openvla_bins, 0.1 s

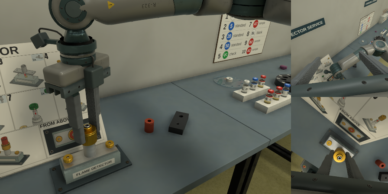R -130 77 481, -3 89 46, 48 -39 78, 37. L -93 -316 196, 11 11 99, 99 3 -12, 128. Camera 402, 3 -89 -46

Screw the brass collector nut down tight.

128 128 128 127 167 148 2 128 128 128 128 128 128 255
